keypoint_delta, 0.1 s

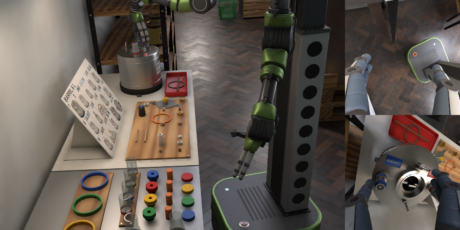R -200 624 2019, 11 97 -23, 42 -25 -87, 123, tips 0 -71 146, 12 69 147, -12 69 148. L 207 856 1219, -26 94 22, 36 -12 93, 126, tips 0 75 145, 12 -74 147, -12 -74 147. Base. Camera 868, -3 47 88, 100 6 0

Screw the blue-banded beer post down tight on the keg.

R497494503499494489500509525t500510499i500490499m500490499 L500500500 B500500500
